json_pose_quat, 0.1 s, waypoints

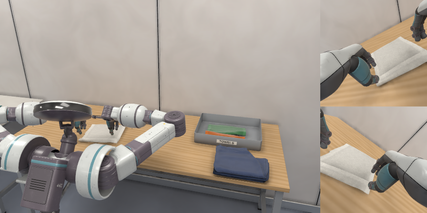R 754 64 893, 15 8 -99, 98 15 16, 35, tips 22 31 153, 30 87 155, 6 87 154. L 710 284 893, 18 -6 -98, -97 -14 -17, 36, tips 21 -30 153, 30 -87 155, 6 -88 154. Base. Camera -790 -738 1799, 88 26 -40, 28 -96 -2
{"right": {"position": [0.754, 0.064, 0.893], "rotation": [0.032, 0.647, 0.758, 0.079], "gripper": 0.035, "thumb": [0.022, 0.031, 0.153], "index": [0.030, 0.087, 0.155], "middle": [0.006, 0.087, 0.154]}, "left": {"position": [0.710, 0.284, 0.893], "rotation": [0.038, -0.751, 0.653, -0.088], "gripper": 0.036, "thumb": [0.021, -0.030, 0.153], "index": [0.030, -0.087, 0.155], "middle": [0.006, -0.088, 0.154]}, "base": [0.000, 0.000, 0.000]}

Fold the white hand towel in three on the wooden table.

{"right": {"position": [0.769, 0.068, 0.887], "rotation": [0.022, 0.647, 0.759, 0.071], "gripper": 0.033, "thumb": [0.022, 0.032, 0.153], "index": [0.030, 0.086, 0.154], "middle": [0.006, 0.086, 0.154]}, "left": {"position": [0.726, 0.282, 0.887], "rotation": [0.031, -0.755, 0.651, -0.079], "gripper": 0.032, "thumb": [0.021, -0.032, 0.153], "index": [0.030, -0.084, 0.155], "middle": [0.006, -0.087, 0.154]}}
